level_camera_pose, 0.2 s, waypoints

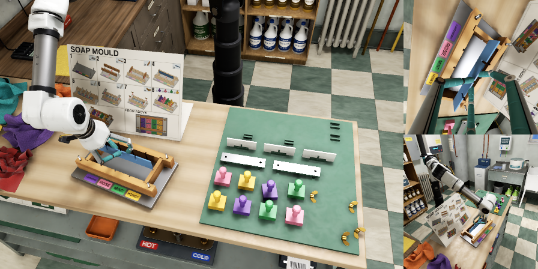R -311 817 623, 14 94 30, 40 -34 85, 23, tips 0 3 195, 22 13 200, -21 13 200. Base. Camera 914, -5 76 64, 100 6 0
R422704406514594530540466585023t500500500i500500500m500500500 B500500500

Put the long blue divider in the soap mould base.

R422706405515594531540465585024t500514494i497488498m502489498
